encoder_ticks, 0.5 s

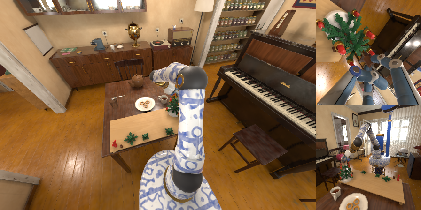R joints 23 33 27 94 -61 70 118, 552 -198 245, 2 -66 -75, 3 -75 66, 24, tips 0 29 102, 14 7 146, -14 6 146. Torso joints 514. Base. Head -18 47. Camera 16 126 778, 65 -21 -73, -31 -95 0
2312,2419,2352,3121,1354,2848,3385,24,0,29,102,14,7,146,-14,6,146,514,0,0,2048,1844,2582

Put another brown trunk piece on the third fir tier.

2302,2445,2335,3143,1334,2815,3426,24,0,29,103,10,11,147,-11,12,147,514,0,0,2048,1844,2582
